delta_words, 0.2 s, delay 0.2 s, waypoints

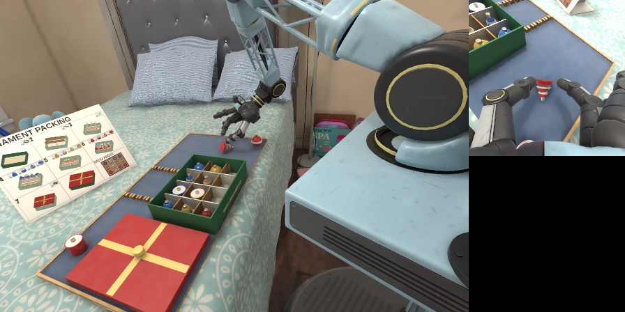R -87 483 931, -75 64 -20, -34 -11 94, 39, tips 0 -33 176, 30 125 157, 0 30 178, -30 125 157. Base. Camera 570, -6 54 84, 99 12 0

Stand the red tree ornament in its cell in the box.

R right 1 down 38 cw 2 open 1t500499500i500499501m500499500r500499501 B501500500
